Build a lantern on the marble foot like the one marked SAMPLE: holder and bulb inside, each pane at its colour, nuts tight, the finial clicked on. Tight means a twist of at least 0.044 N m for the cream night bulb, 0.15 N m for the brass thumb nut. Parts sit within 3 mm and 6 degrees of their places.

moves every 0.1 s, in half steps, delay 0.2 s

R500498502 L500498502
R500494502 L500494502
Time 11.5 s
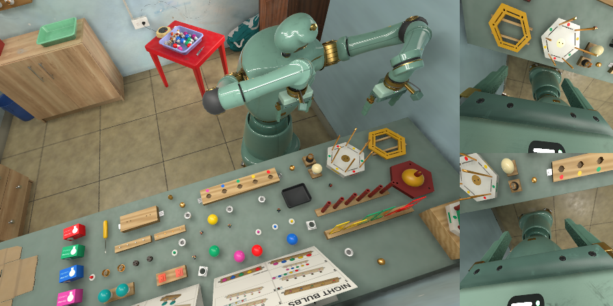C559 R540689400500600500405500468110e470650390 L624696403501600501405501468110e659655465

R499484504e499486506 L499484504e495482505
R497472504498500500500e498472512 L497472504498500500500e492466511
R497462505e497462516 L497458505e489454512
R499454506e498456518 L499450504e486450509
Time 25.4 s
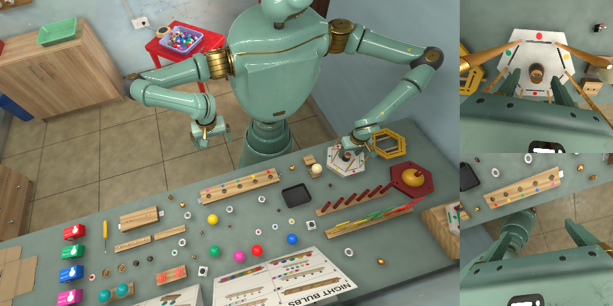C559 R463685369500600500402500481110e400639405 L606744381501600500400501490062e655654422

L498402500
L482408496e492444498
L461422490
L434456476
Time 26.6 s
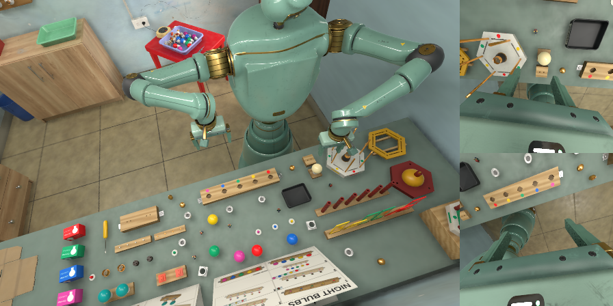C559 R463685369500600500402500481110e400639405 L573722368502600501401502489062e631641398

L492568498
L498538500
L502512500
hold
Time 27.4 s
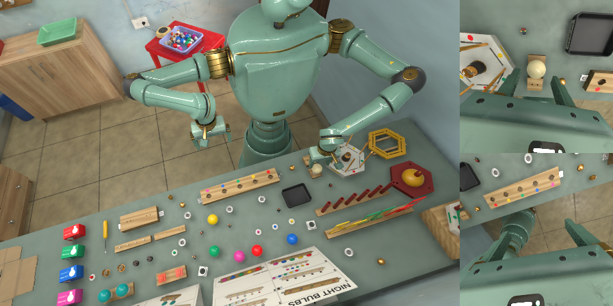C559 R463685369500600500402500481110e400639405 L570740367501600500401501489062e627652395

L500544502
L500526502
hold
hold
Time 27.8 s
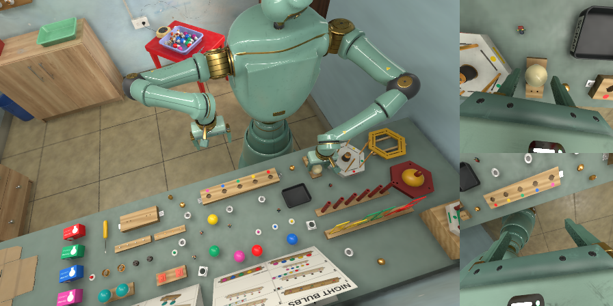C559 R463685369500600500402500481110e400639405 L570750368501600500401501489062e626658394

L502500500
hold
L500500502500498500497
hold
L498498500500500500497
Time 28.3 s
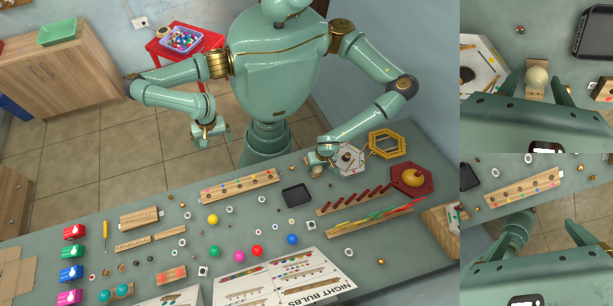C559 R463685369500600500402500481110e400639405 L570750368501600500401501489061e626658394

L500498500
L500498500500500500497
hold
L500500502500500500497
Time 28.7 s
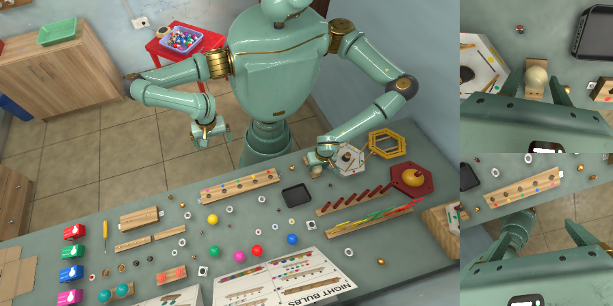C559 R463685369500600500402500481110e400639405 L570750368501600500401501489053e626658394

hold
L500500500500500500497
L500498500
L500498502500500500497
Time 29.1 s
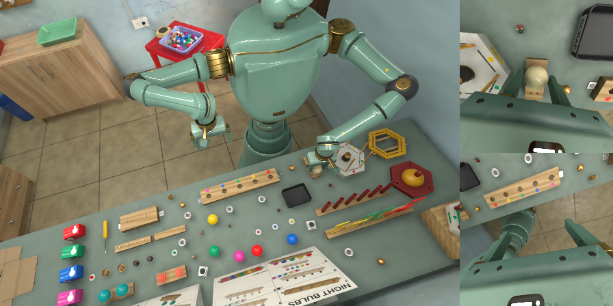C559 R463685369500600500402500481110e400639405 L570750368501600500401501489047e626658394

hold
L502500500500500500497
hold
L500482500
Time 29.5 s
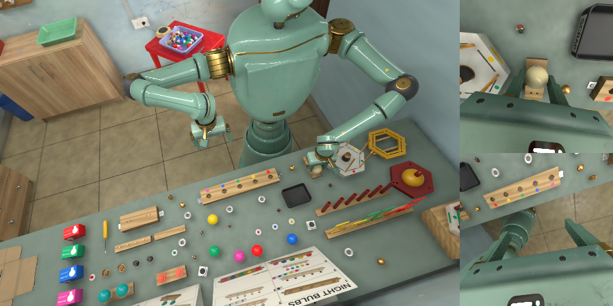C559 R463685369500600500402500481110e400639405 L570750368501600500401501489044e626658394

L500452502
L502430502
L502424502
L509418504
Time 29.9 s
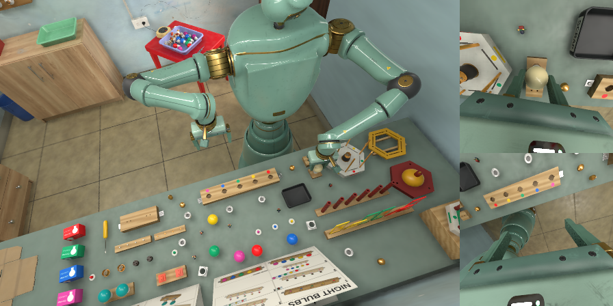C559 R463685369500600500402500481110e400639405 L570743368501600500401501489044e628652395

L519410508
L528406512
L534402515502502500500
L543408517
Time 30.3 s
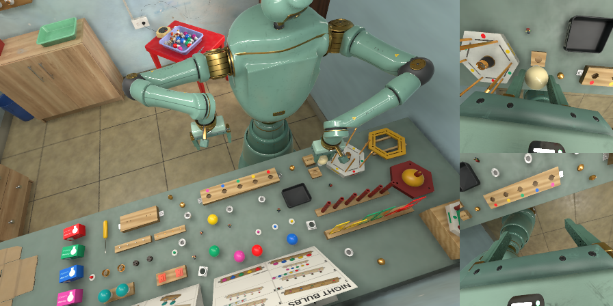C559 R463685369500600500402500481110e400639405 L573724369501600500401501489044e633639400

L555420520
L570440527
L587470533
L597494535
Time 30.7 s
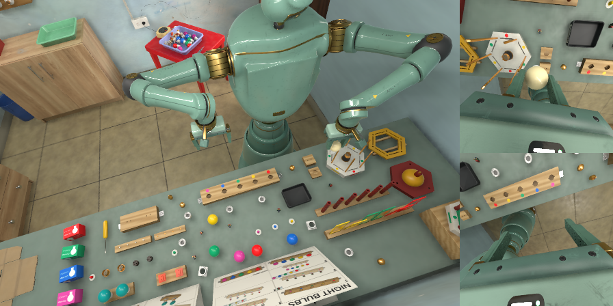C559 R463685369500600500402500481110e400639405 L582707372500600500401500489044e641631408

L597510535
L576532528
L540562514500502498500
L513582505
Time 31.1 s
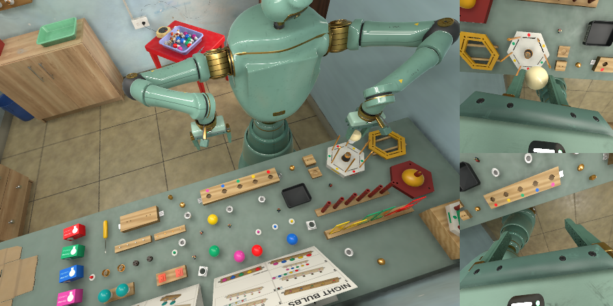C559 R463685369500600500402500481110e400639405 L603705380500600500401500489044e656635428

L504586501
L502584500
L500586500
L500566500
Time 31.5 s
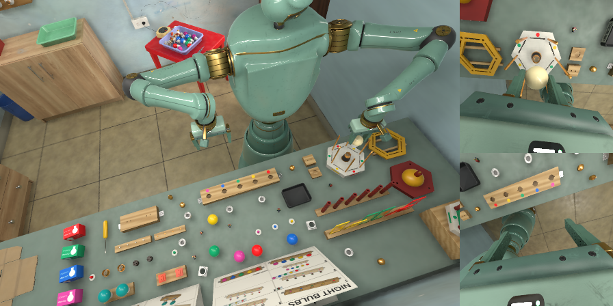C559 R463685369500600500402500481110e400639405 L606723381501600501400501490044e657644426

L500530500
hold
hold
hold
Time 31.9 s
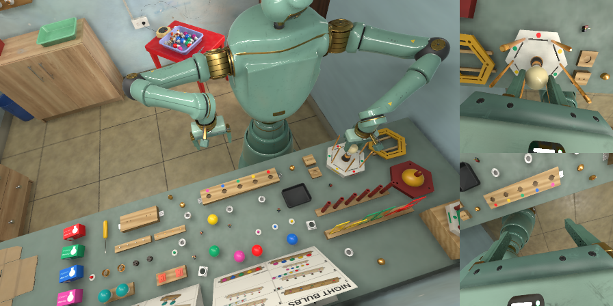C559 R463685369500600500402500481110e400639405 L606734381501600501400501490044e656649424

L500504500
L500508500
L500512502
L500514502
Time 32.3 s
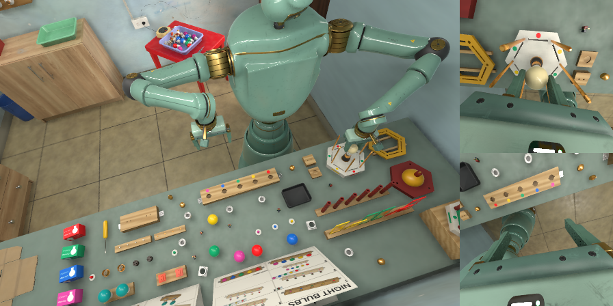C559 R463685369500600500402500481110e400639405 L606734381501600501400501490044e656649424

L500514500
L500514500
hold
hold
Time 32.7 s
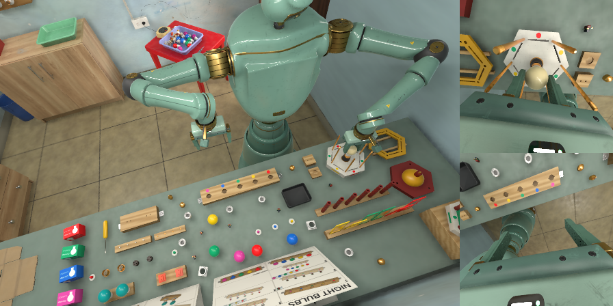C559 R463685369500600500402500481110e400639405 L606737381501600501400501490044e656651423

hold
L500504502500532500500
L500504502500564500500
L500504500502574500500e497502495
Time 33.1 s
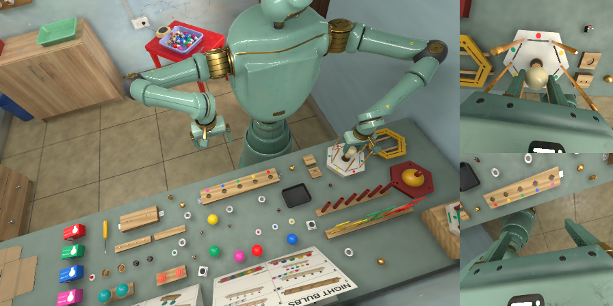C559 R463685369500600500402500481110e400639405 L606737381501600500400501500044e656651424

L500504500502576500500
L500504502500578500500
L500504502500572500500
L500504502500544500500
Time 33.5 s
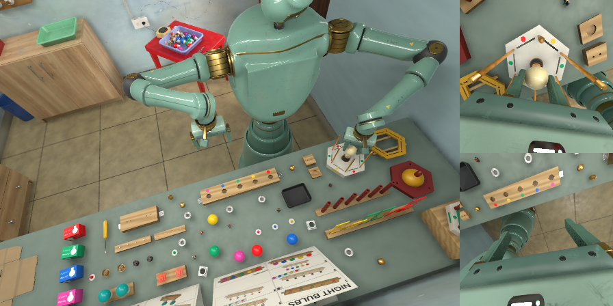C559 R463685369500600500402500481110e400639405 L606737381501600501412500548044e656651423

L500504500500516500500
hold
hold
L500500502500492500500
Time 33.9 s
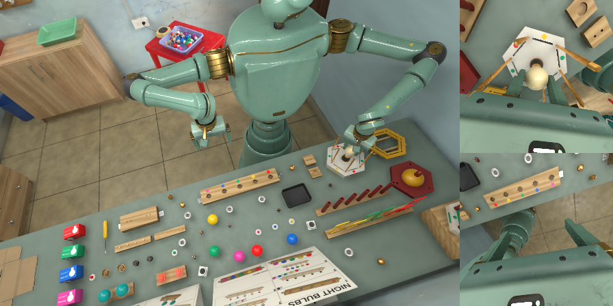C559 R463685369500600500402500481110e400639405 L606738381501600501428500569044e656653424

L500500502500484500500
hold
L500500500500498500500
hold
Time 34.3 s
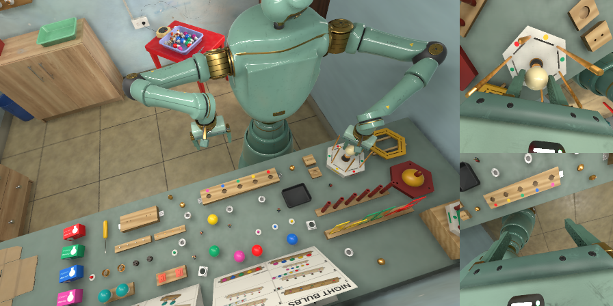C559 R463685369500600500402500481110e400639405 L606738381501600501423500564044e656652424

hold
L500500502500500500512
hold
hold
L500498500
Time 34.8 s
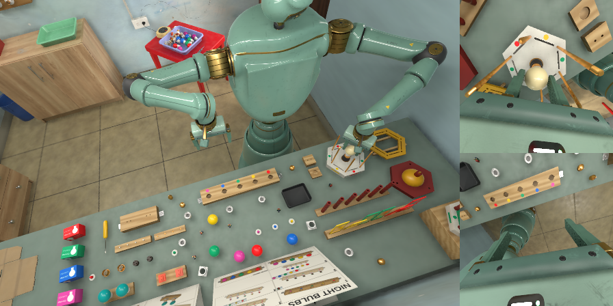C559 R463685369500600500402500481110e400639405 L606738382501600501423500564056e656652424

L500476500
L500436500
L502410502
L502402502
